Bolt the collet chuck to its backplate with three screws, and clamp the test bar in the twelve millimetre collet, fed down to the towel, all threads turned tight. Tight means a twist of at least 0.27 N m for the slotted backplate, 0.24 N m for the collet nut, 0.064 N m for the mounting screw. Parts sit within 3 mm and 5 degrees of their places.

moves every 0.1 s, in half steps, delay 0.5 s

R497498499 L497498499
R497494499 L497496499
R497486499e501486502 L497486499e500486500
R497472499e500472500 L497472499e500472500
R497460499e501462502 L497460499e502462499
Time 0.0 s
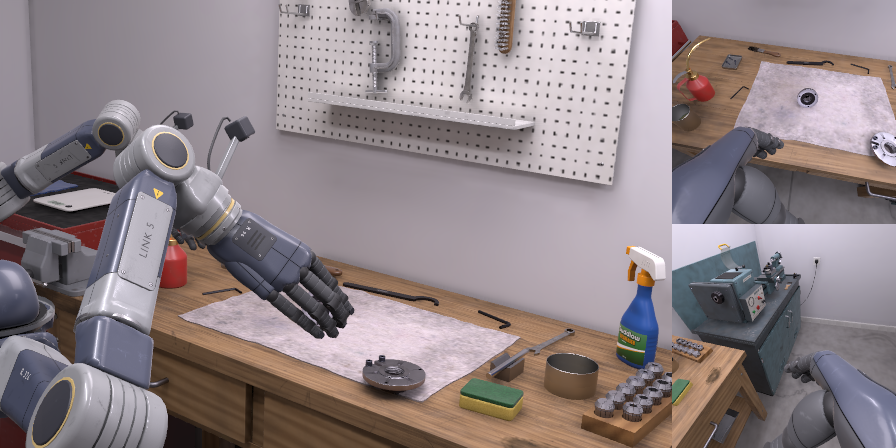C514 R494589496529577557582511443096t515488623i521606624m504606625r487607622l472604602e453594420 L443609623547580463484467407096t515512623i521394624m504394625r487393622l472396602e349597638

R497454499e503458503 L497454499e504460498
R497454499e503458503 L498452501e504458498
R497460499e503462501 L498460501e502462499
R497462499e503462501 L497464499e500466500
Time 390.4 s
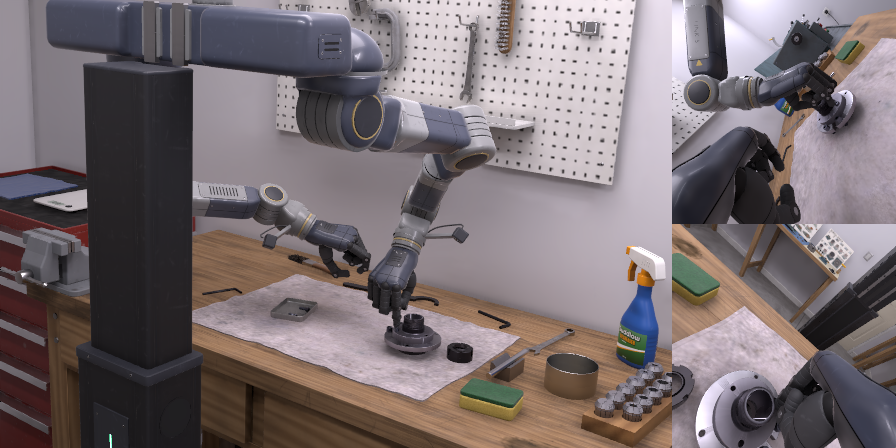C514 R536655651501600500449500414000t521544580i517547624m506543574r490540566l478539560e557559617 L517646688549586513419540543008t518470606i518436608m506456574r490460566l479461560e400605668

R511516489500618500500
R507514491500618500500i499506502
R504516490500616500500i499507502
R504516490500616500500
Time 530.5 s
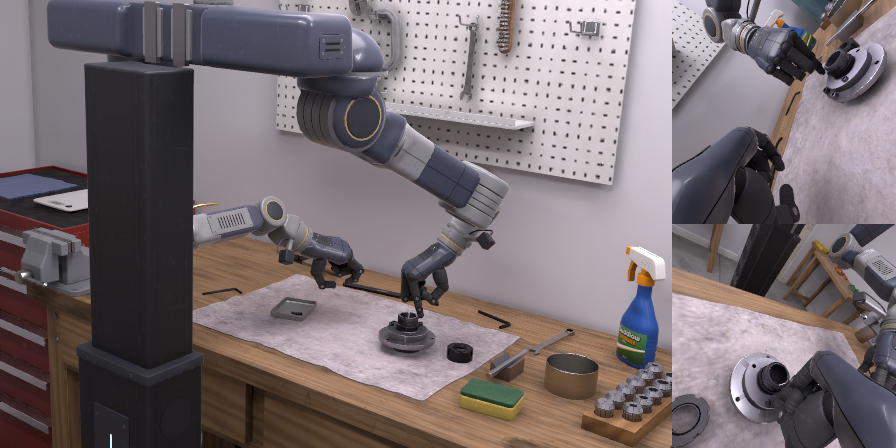C514 R549654660500600500404500474000t521544580i517548625m506544574r490540566l478539560e560580601 L510653692524591534404527496008t517470606i518436608m507457574r490460566l479461560e418619621

R500512496501500497500
R498516494
R496518491499522498500
R502518488499568498500
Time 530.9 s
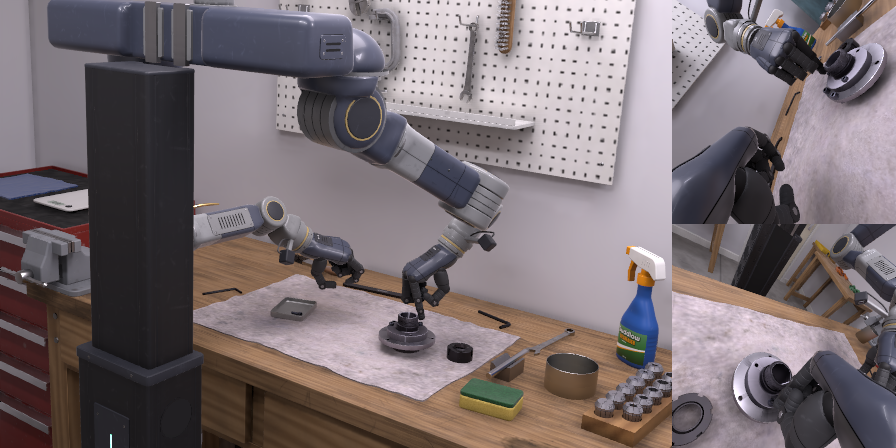C514 R550655660500600500404500474000t521544580i517548625m506544574r490540566l478539560e559581601 L510653692524591534404527496008t517470606i518436608m507457574r490460566l479461560e418619622

R505518485500604500500e518546380
R505518485500616500500i499505502e503550369
R501516487498616501500i498506502e484552377
R499518487498610501500i498506502e469550392
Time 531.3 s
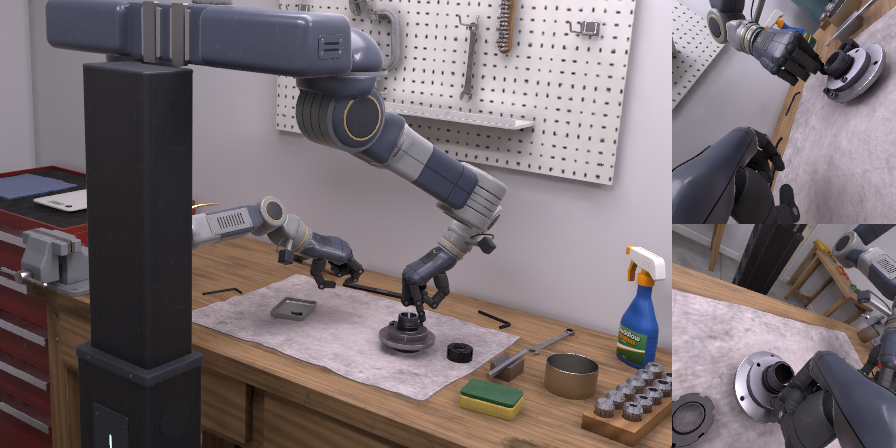C514 R550656660500600500404500473000t521544580i518546624m506544574r490540566l478539560e559581601 L510653691524591534404527496008t517470606i518436608m507457574r490460566l479461560e418619622

R498518490498606501500i499506502e459546409
R496520491498600501500
R494520491498594501500i499505502
R493520492498592501500
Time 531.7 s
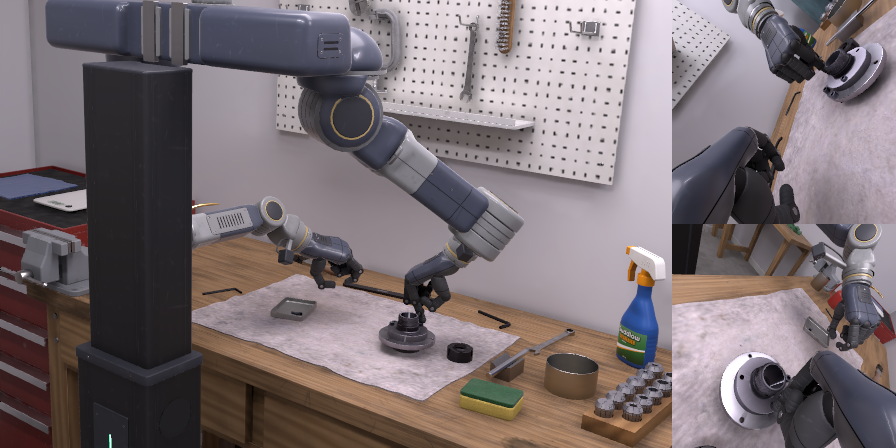C514 R550656659501600500408501539000t521544580i518545623m506544574r490540566l478539560e562589579 L510653692524591534404527496008t517470606i518436608m507457574r490460566l479461560e418618622

R491518495498590501500
R492516497498590501500i499506502
R493516499496596502500i498507502
R494514500496602502500i498508502
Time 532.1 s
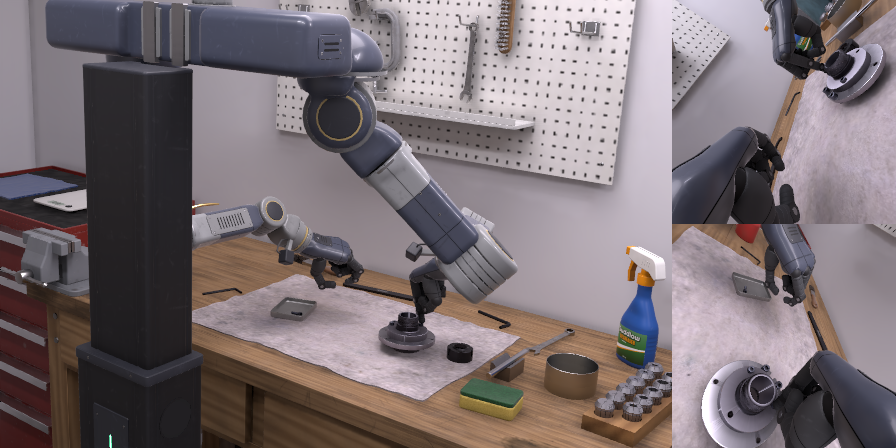C514 R550656658500600500464500593000t521544580i517547624m506544574r490540566l478539560e555598558 L510653691524591534404527496008t517470606i518436608m507457574r490460566l479461560e418619622

R492514501498600501500i498510503e456518552
R494516500498596501500i498510503e514498557
R498510501500582500500i498509503
R498496496499546498500i498510503
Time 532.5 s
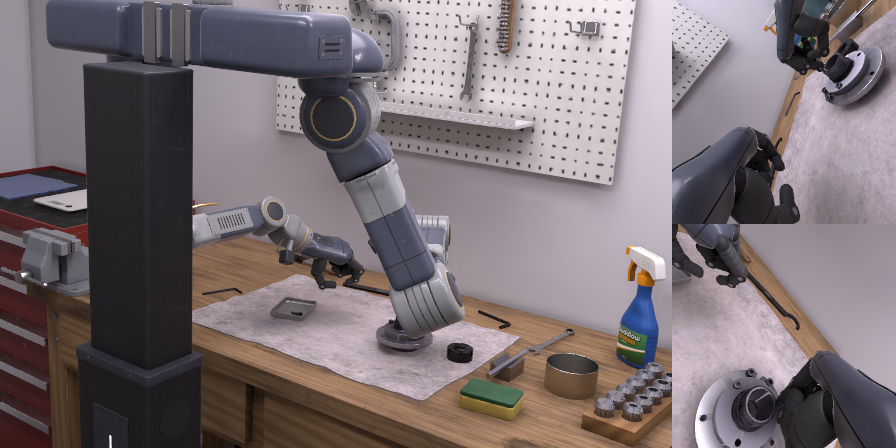C514 R549656657500600501540499592000t521544580i518544623m506544574r490540566l478539560e528614557 L510653691524591534404527496008t517470606i518436608m507457574r490460566l479461560e417619622

R501480491i498511503
R503464492i497512503
R500450494i498507502
R497446497i500499500
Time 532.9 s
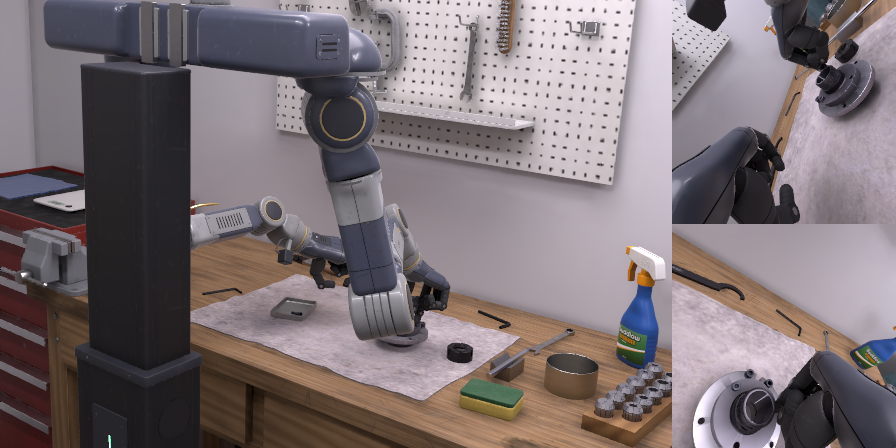C514 R548656657499600500587501550000t521543580i518543623m506544574r490540566l478539560e524616565 L509653691524591534404527496008t517470606i518436608m507457574r490460566l479461560e417619622

R497452499i501496499
R497476499
Ri500498499
hold
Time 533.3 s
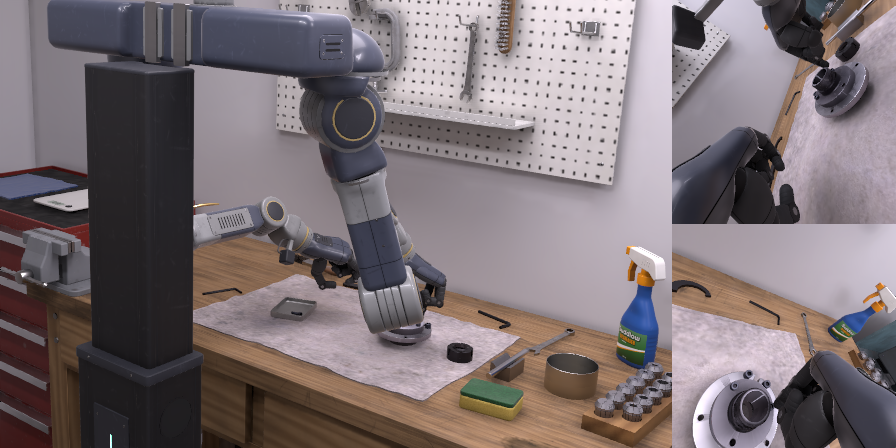C514 R548652656500600500595500532000t521544580i517550625m506544574r490540566l478539560e526616570 L510653692524591534404527496008t517470606i518436608m507457574r490460566l479461560e417619622

hold
Ri500499500
Ri500498500
R499498498i500499500
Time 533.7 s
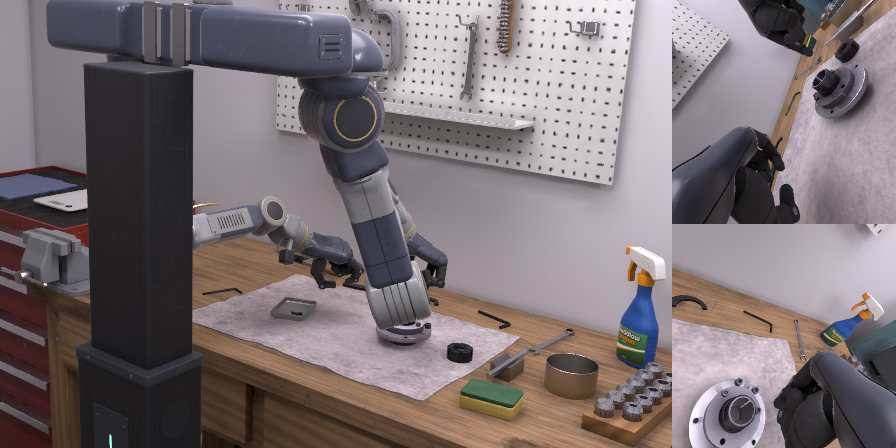C514 R548643656500600500595500532000t521544580i517549625m506544574r490540566l478539560e529614572 L510653692524591534404527496008t517470606i518436608m507457574r490460566l479461560e418619622

hold
Ri500501500
hold
hold
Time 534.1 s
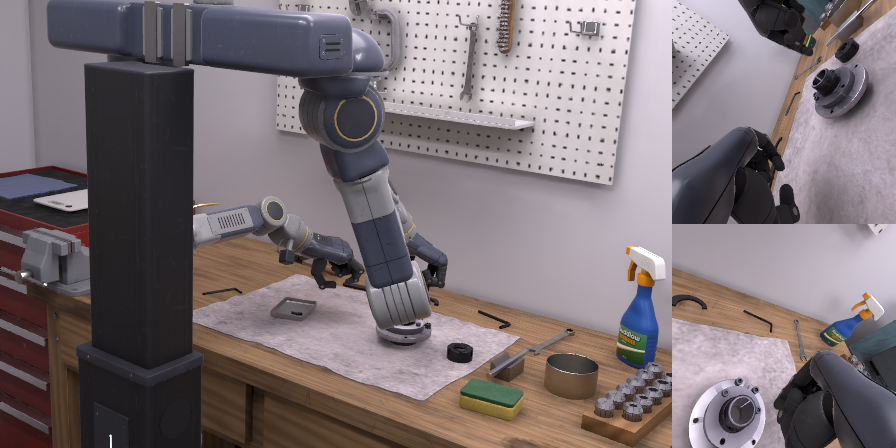C514 R548643656500600500595500532000t521544580i517548625m506544574r490540566l478539560e529614572 L510653692524591534404527496008t517470606i518436608m507457574r490460566l479461560e418619622

Rt500500501i499504501
Rt500500512i499516504m500500508
Rt497486535i499535505m499508528
Rt495459542i502547502m499535545
Rt495449528i506544497m500557539l501500500
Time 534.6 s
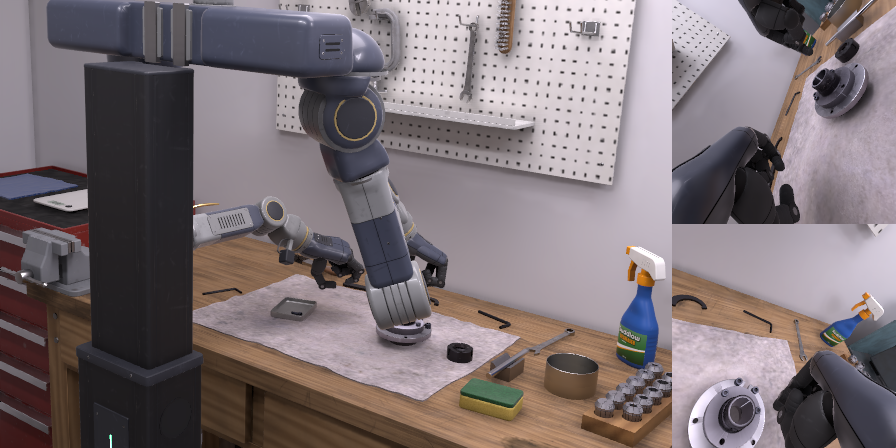C514 R548643656500600500595500532000t521544580i518546624m506544574r490540566l478539560e529614572 L510653692524591534404527496008t517470606i518436608m507457574r490460566l479461560e418619622

Rt497460508i504524497m501545521
Rt499480498i504515496m501530503
hold
Rt500497499i502506498
hold
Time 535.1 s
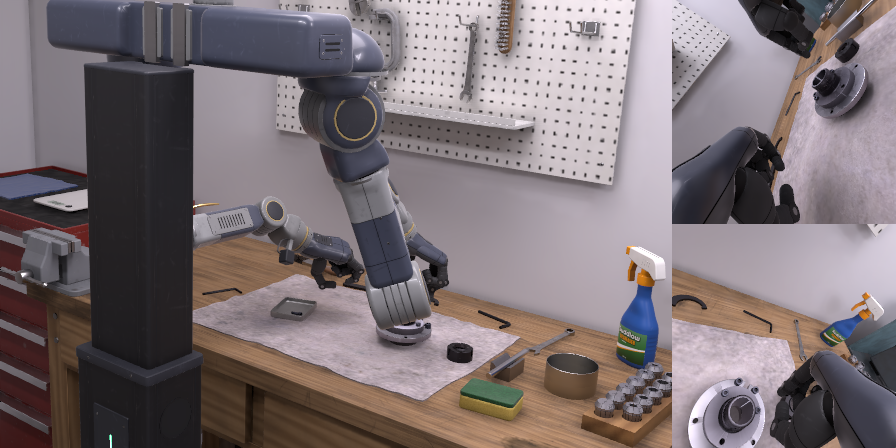C514 R548643656500600500595500532020t518530616i517576629m505553606r490540566l478539560e529614572 L510653692524591534404527496008t517470606i518436608m507457574r490460566l479461560e418619622

hold
L498492501
L500482504497498499500
L499472509493498499500
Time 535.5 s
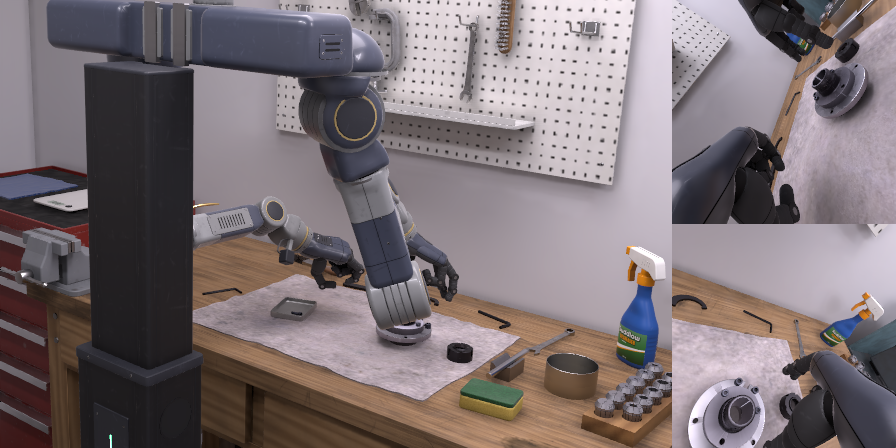C514 R548643656500600500595500532096t515489623i523602625m506605625r490540566l479539560e529614572 L510653692524591534404527496008t517470606i518436608m507457574r490460566l479461560e418619622

L497466510490496497500e478500552
L491464506487496501500e467498563
L477470503483494505500e457492574
L471476492480492508500e448484579
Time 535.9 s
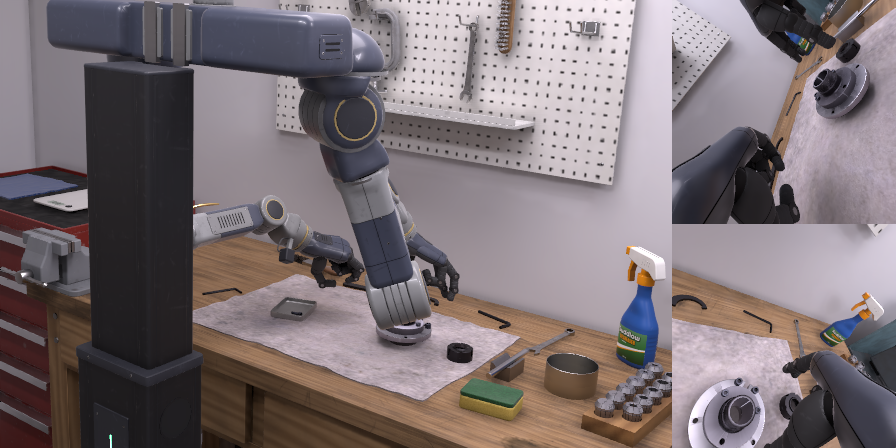C514 R548643656500600500595500532096t515488623i523604625m506606625r490540566l479539560e529614572 L510652692524591534404527496008t517470606i518436608m507457574r490460566l479461560e417619622

L454490488478488515500e441476578
L440504481476486521500e435470574
L430514477477482522500e433462568
L420524474478480526500e433458559
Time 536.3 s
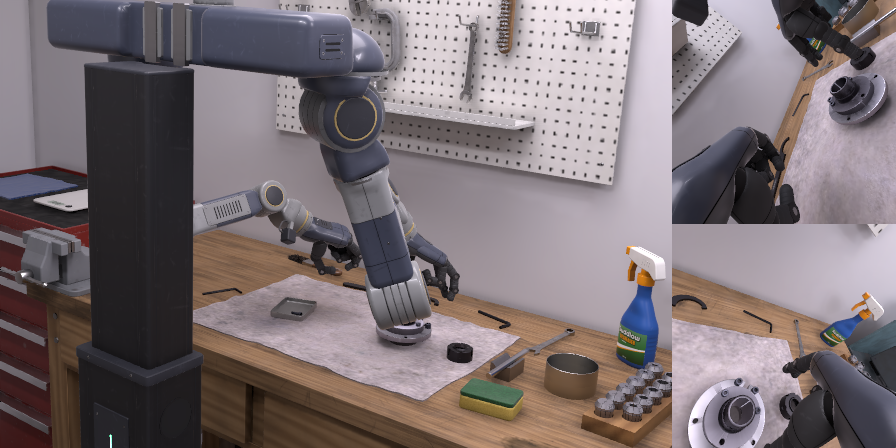C514 R548643656500600500595500532096t515488623i523604625m506606625r490540566l479539560e529614572 L509645694523594526404526491008t517470606i518436608m507457574r490460566l479461560e413619632

L416528474478478526500e440456548
L419526475480478525500e448458536
L428522477486480523500e459464527
L444518484490484517500e471472518
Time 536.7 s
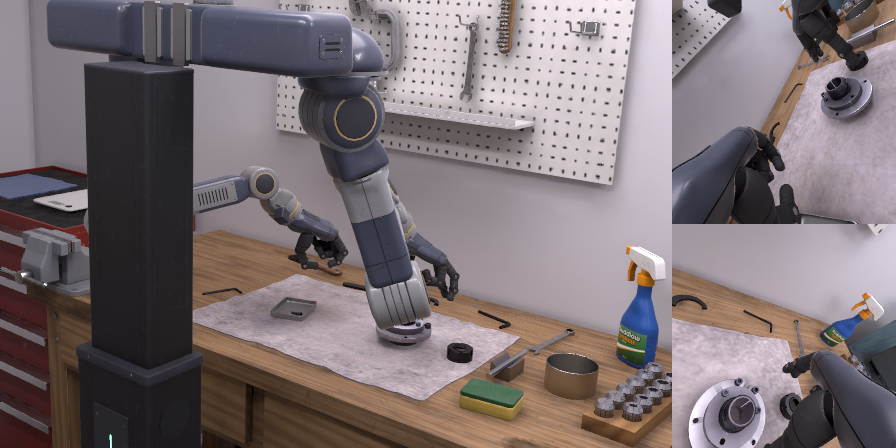C514 R548643656500600500595500532096t515488623i523604625m506606625r490540566l479539560e529614572 L498644690509599512403512478008t517470606i518436608m507457574r490460566l479461560e400614648

L465510488494490511500e483484511
L484504493496496506500e494494507
Le502498504
hold
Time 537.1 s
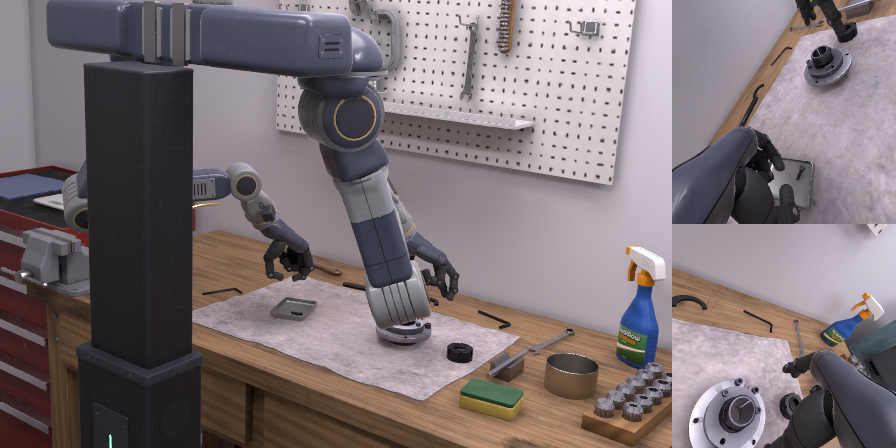C514 R548643656500600500595500532096t515488623i523604625m506606625r490540566l479539560e529614572 L479650684490599497408489462008t517470606i518436608m507457574r490460566l479461560e386605658

hold
hold
hold
hold
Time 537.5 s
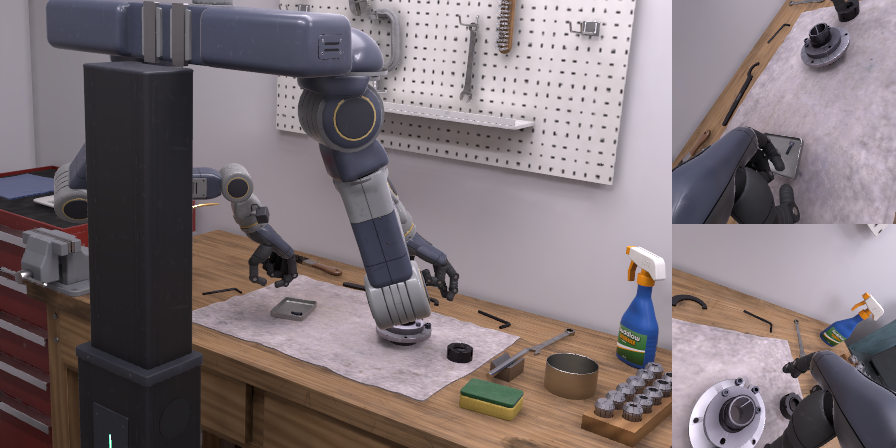C514 R548643656500600500595500532096t515488623i523604625m506606625r490540566l479539560e529614572 L472652682483598491412481457008t517470606i518436608m507457574r490460566l479461560e381600661

L503498497
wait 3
L499500498t500502500i499498499
L498502496t499510501i498490499
L498506496t498514504i497482505
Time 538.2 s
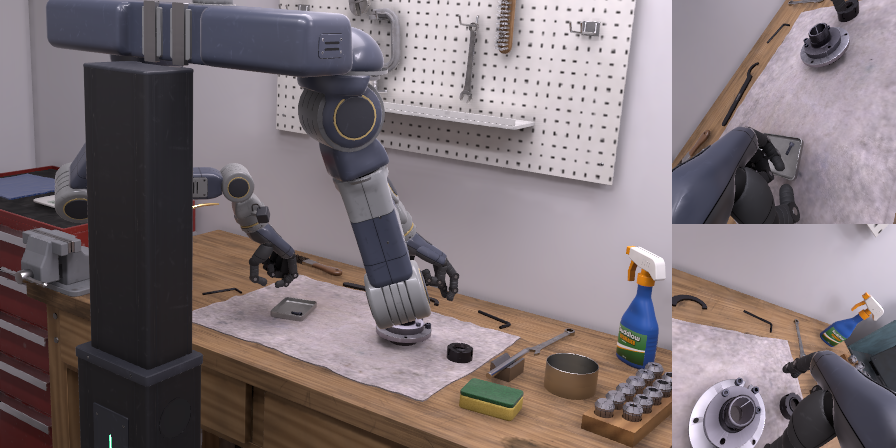C514 R548643656500600500595500532096t515488623i523604625m506606625r490540566l479539560e529614572 L472652682483598491412481457008t517470606i518436608m507457574r490460566l479461560e381600661

L499508498t498516511i498478516
L499508498t499517516i499484516
L498508496t500513513
L498510496
L499512498
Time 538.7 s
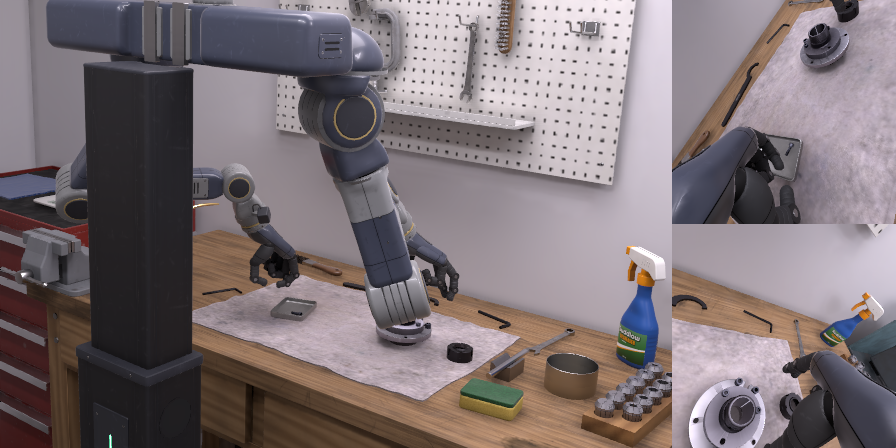C514 R548643656500600500595500532096t515488623i523604625m506606625r490540566l479539560e529614572 L472653682483598491412481457013t517473606i517433607m507457574r490460566l479461560e381601661

L499510498
L499510498
L499510498
L499508498t499500500
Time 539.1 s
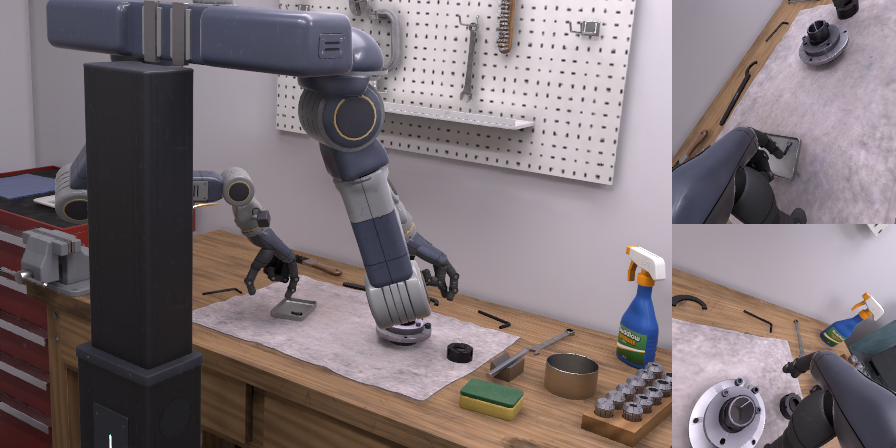C514 R548643656500600500595500532096t515488623i523604625m506606625r490540566l479539560e529614572 L472655682483598491412481457047t515496624i515410625m507457574r490460566l479461560e381601660

L499504498
L499502498
hold
hold
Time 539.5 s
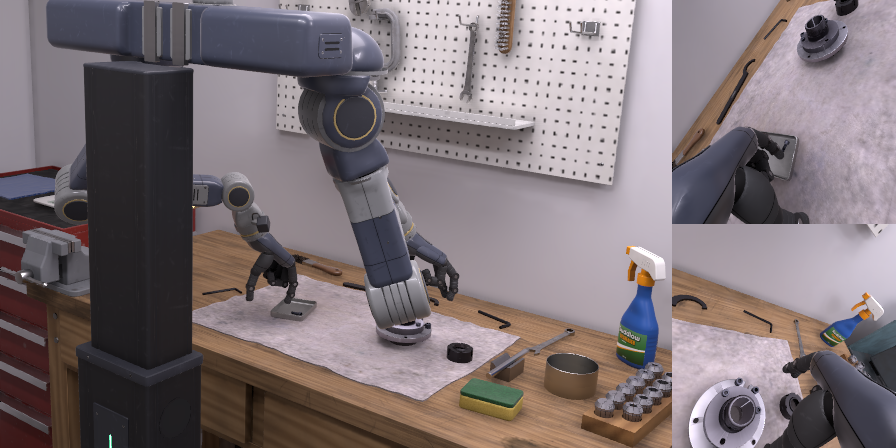C514 R548643656500600500595500532096t515488623i523604625m506606625r490540566l479539560e529614572 L472658682483598491412481457048t516496625i515410625m507457574r490460566l479461560e381601660

hold
hold
L499506498502500499500
L501514497
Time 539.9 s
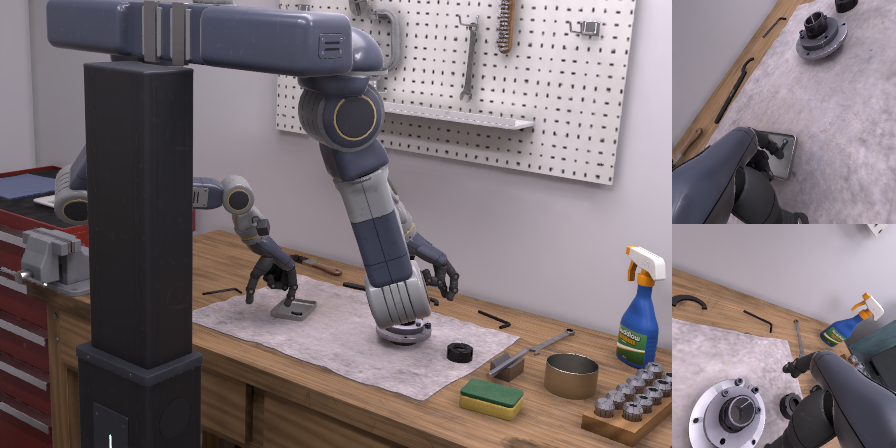C514 R548643656500600500595500532096t515488623i523604625m506606625r490540566l479539560e529614572 L472659682483598491412481457047t515496625i515410625m507457574r490460566l479461560e381601660

L501518497
L501518497
L501514497
L503508497
L506502498
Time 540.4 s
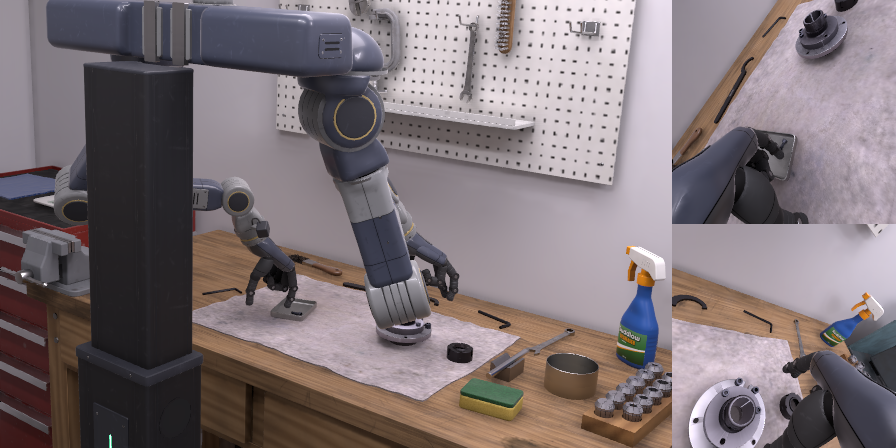C514 R548643656500600500595500532096t515488623i523604625m506606625r490540566l479539560e529614572 L472660682483598492412481457047t515496625i515410625m507457574r490460566l479461560e381601659

L507500497
L509500496
L510498498
L510498498
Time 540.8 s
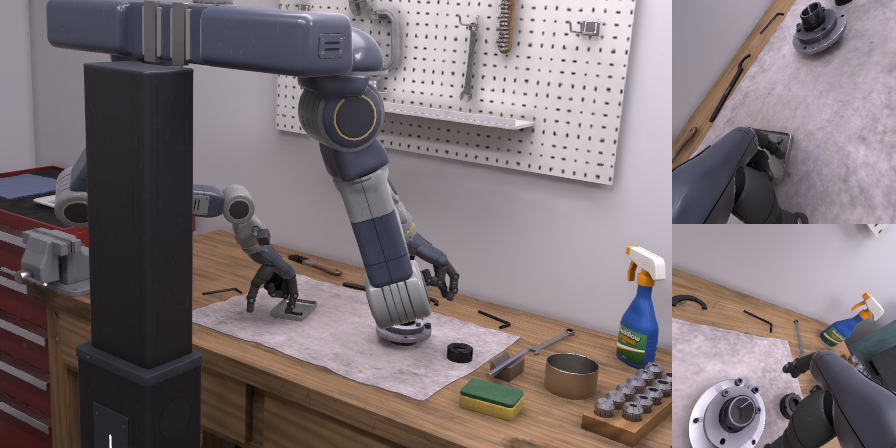C514 R548643656500600500595500532096t515488623i523604625m506606625r490540566l479539560e529614572 L473663682483598492412481457047t515496625i515410625m507457574r490460566l479461560e382602659

L508498499500498500500
L509498501
L509500501
L507500501
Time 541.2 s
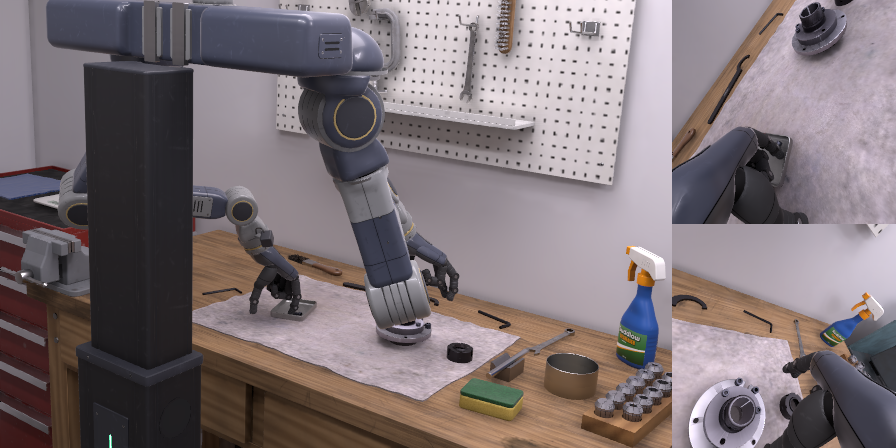C514 R548643656500600500595500532096t515488623i523604625m506606625r490540566l479539560e529614572 L475664682483598492412481457047t515496625i515410625m507457574r490460566l479461560e383603659

L508498503
L508498503
L506500504
L506500504
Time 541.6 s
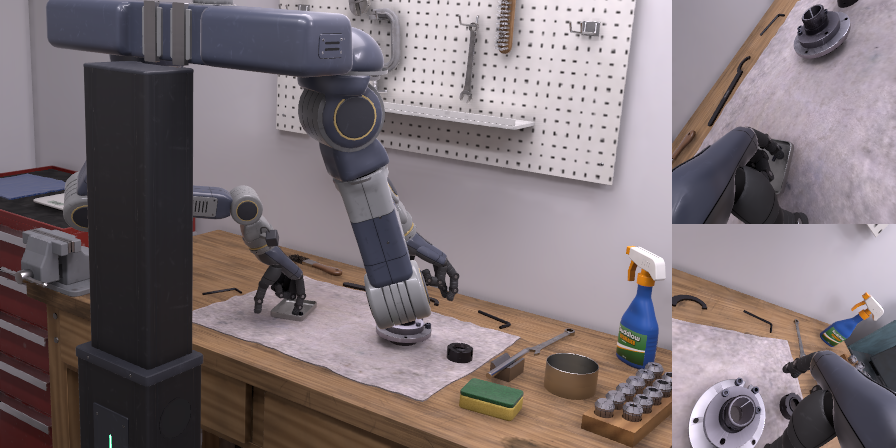C514 R548643656500600500595500532096t515488623i523604625m506606625r490540566l479539560e529614572 L477664682483598492412481456047t515496625i515410625m507457574r490460566l479461560e386604659

L507498506
L505498507
L503500507
L503498507
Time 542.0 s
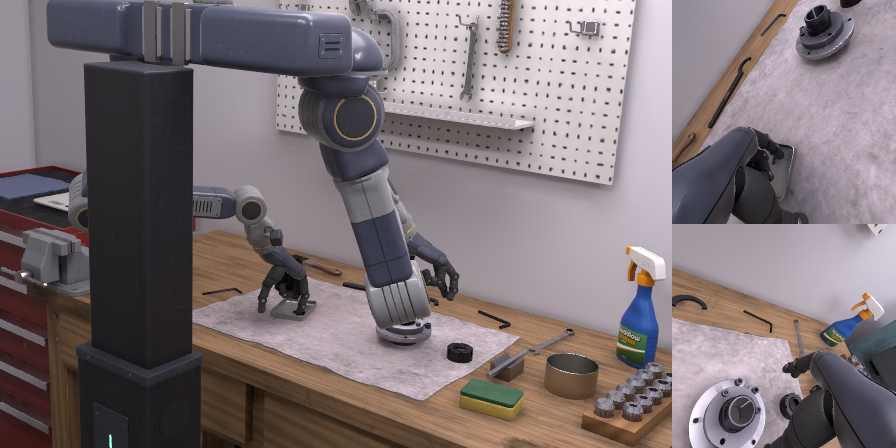C514 R548643656500600500595500532096t515488623i523604625m506606625r490540566l479539560e529614572 L479664683483598492412481456047t515496625i515410625m507457574r490460566l479461560e388605660

L503498507
L500500506
L500498506
L501492502
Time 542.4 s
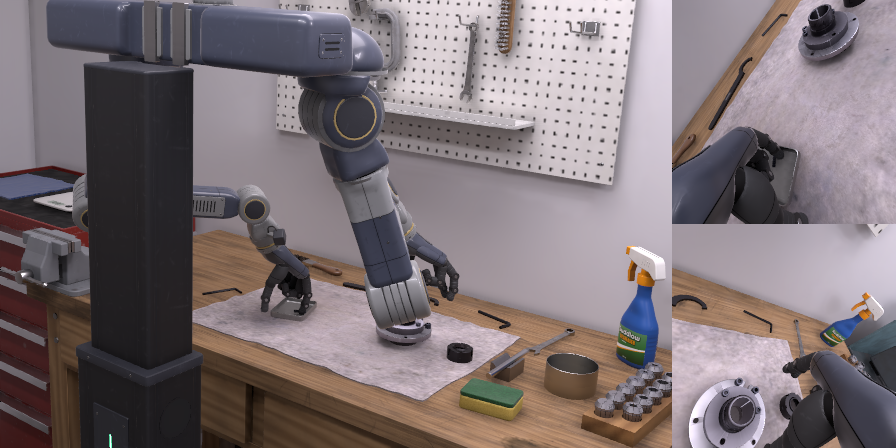C514 R548643656500600500595500532096t515488623i523604625m506606625r490540566l479539560e529614572 L480664685483598492412481456047t515496625i515410625m507457574r490460566l479461560e389605661

L500484500
L498468501501502497500
L495456504503506492500t501499498i500502496
L492462516507512484500t501494493i501512482
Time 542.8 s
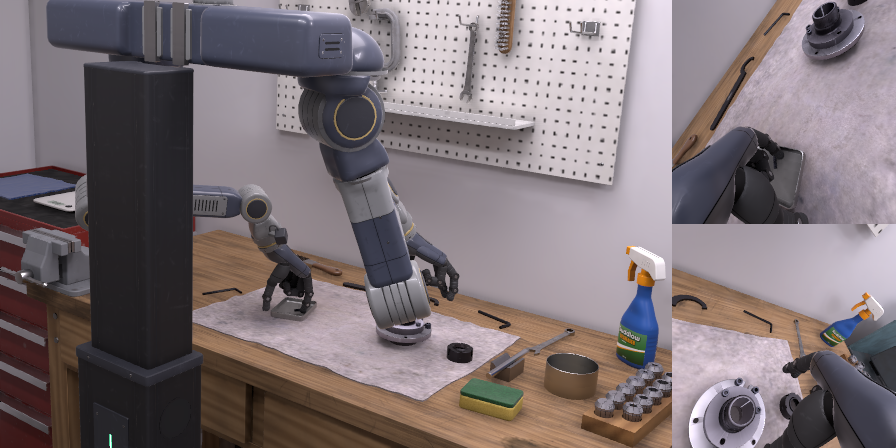C514 R548643656500600500595500532096t515488623i523604625m506606625r490540566l479539560e529614572 L481664687483598492412481456047t515496625i515410625m507457574r490460566l479461560e390605662

L487474527508518477500t501489484
L484480530508520473500t500490485i501509489
L485484532510520472500t501491489i501510497
L487488527508516477500t501490496i501508500
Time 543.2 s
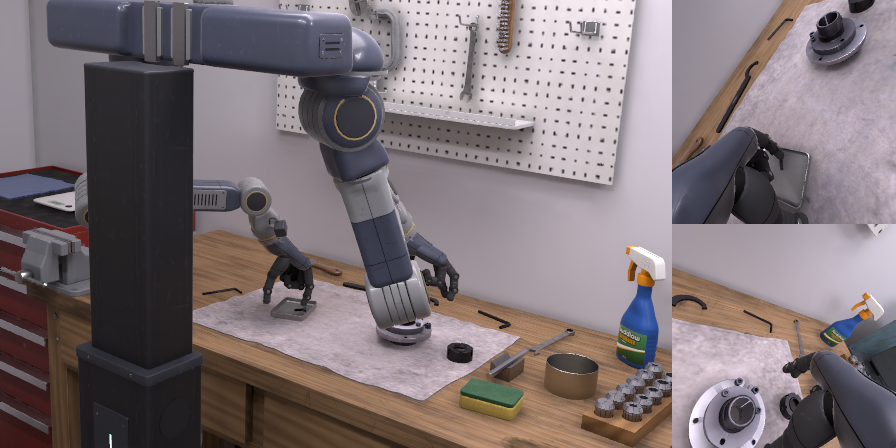C514 R548643656500600500595500532096t515488623i523604625m506606625r490540566l479539560e529614572 L481659688484599493411483457047t515496625i515410625m507457574r490460566l479461560e390604663

L490490519506512483500t501493499
Lt500497499i500503500
L500498500
hold
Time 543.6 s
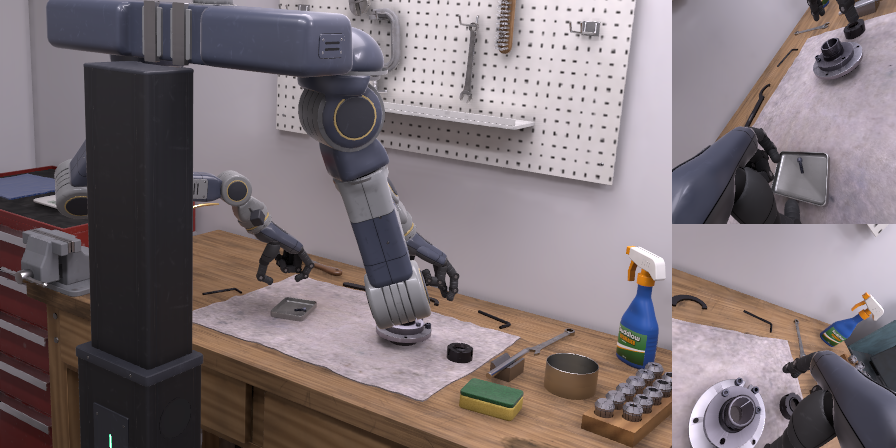C514 R548643656500600500595500532096t515488623i523604625m506606625r490540566l479539560e529614572 L479653694501600500405501469028t516484609i516425608m507457574r490460566l479461560e381599663

Lt500497500
hold
Lt500499500i500502499
Lt501498499i501504498m500500497r500500497l500499498
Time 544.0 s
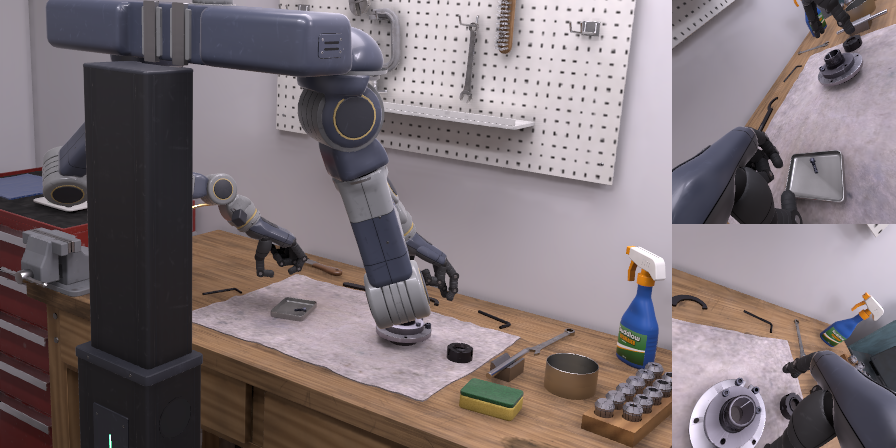C514 R548643656500600500595500532096t515488623i523604625m506606625r490540566l479539560e529614572 L478651698512599503404512477016t517476606i517432608m507457574r490460566l479461560e374593664

Lt501500500i500501500m499500500r500499500l500499500
Lt500497500i500502500m500500499r500500499l500500499
Lt500500501i500498501m500499502r500500502l500500501
Li500498501
hold
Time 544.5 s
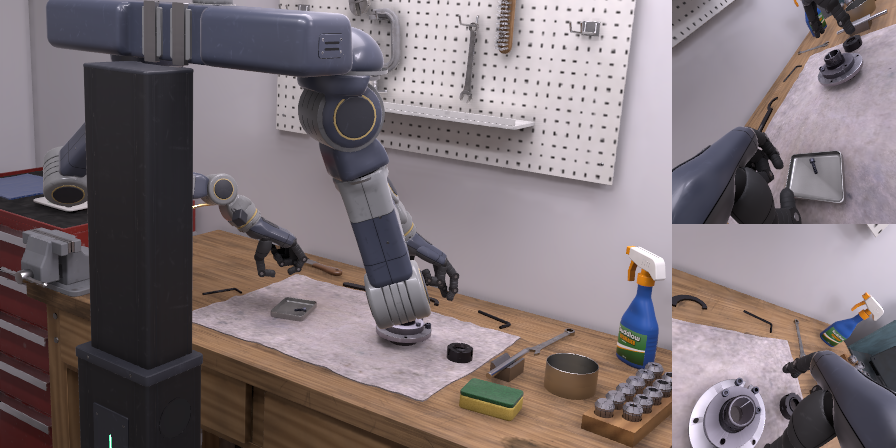C514 R548643656500600500595500532096t515488623i523604625m506606625r490540566l479539560e529614572 L478651698512599503404512476013t517474606i517434607m507457574r490460566l479461560e375593664

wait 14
L501500497500496500500t500497500i500503500
L501502497500490500500t500498499i500502499
L502506495500482500500t500496498i500504498m500500498r500500498l501500498
L506508493500472500500t500499500i500501500m500501500r500500499l501500500
L508508493502466499500t500499500i500502500m500500499l501500500
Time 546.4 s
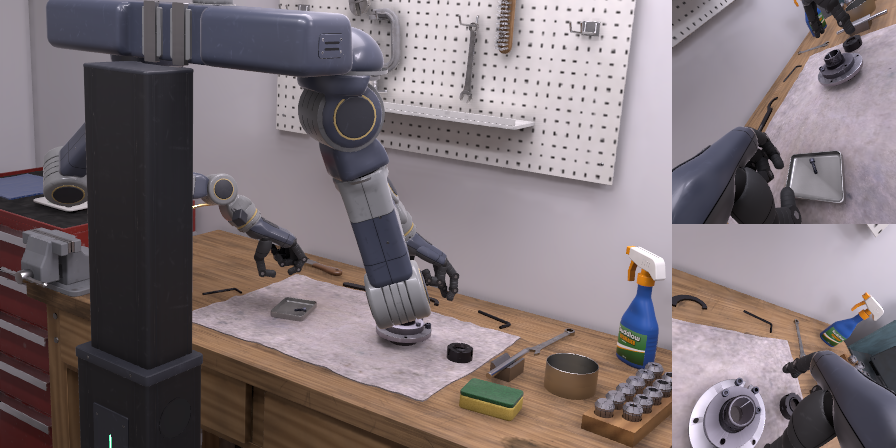C514 R548643656500600500595500532096t515488623i523604625m506606625r490540566l479539560e529614572 L478651698512599503404512476013t517473606i518434608m506456574r490460566l478461559e375593664

L509510494502464499500t500499501i500501501m500500501r500500501l500500501e532546440
L510510494500464500500i500501500e530534458
L509512494500464500500t501497499i501504499m500500498r500500498l500500498e528526469
L509512496500462500500t500499500i500501500m500500501r500500501l500501500e528522473
